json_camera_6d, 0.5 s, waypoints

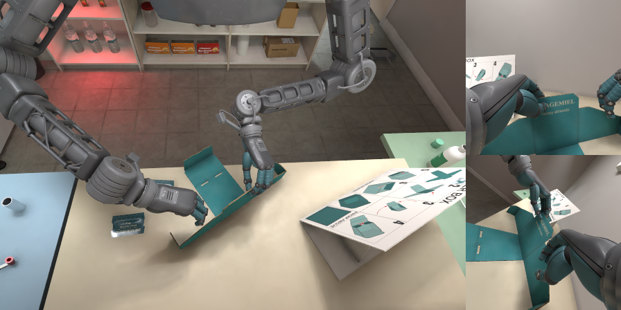R -112 152 630, 13 61 78, 99 -5 -12, 21, tips 16 30 123, 21 65 125, 4 67 125, -13 70 122. L 40 88 658, -27 90 35, -66 -44 61, 0, tips 17 -56 120, 21 -68 125, 4 -66 125, -12 -65 122. Camera 745, 7 -51 -86
{"right": {"position": [-0.112, 0.152, 0.630], "rotation": [0.036, -0.790, 0.612, 0.991, -0.050, -0.123], "gripper": 0.021, "thumb": [0.016, 0.030, 0.123], "index": [0.021, 0.065, 0.125], "middle": [0.004, 0.067, 0.125], "ring": [-0.013, 0.070, 0.122]}, "left": {"position": [0.040, 0.088, 0.658], "rotation": [-0.698, 0.065, -0.713, -0.661, -0.440, 0.608], "gripper": 0.000, "thumb": [0.017, -0.056, 0.120], "index": [0.021, -0.068, 0.125], "middle": [0.004, -0.066, 0.125], "ring": [-0.012, -0.065, 0.122]}}

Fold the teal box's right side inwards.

{"right": {"position": [-0.101, 0.225, 0.590], "rotation": [-0.239, -0.709, 0.664, 0.960, -0.276, 0.051], "gripper": 0.030, "thumb": [0.015, 0.024, 0.125], "index": [0.021, 0.069, 0.125], "middle": [0.003, 0.070, 0.125], "ring": [-0.013, 0.070, 0.122]}, "left": {"position": [0.038, 0.088, 0.663], "rotation": [-0.695, 0.074, -0.715, -0.663, -0.452, 0.597], "gripper": 0.000, "thumb": [0.014, -0.061, 0.117], "index": [0.021, -0.061, 0.123], "middle": [0.004, -0.058, 0.122], "ring": [-0.012, -0.060, 0.120]}}
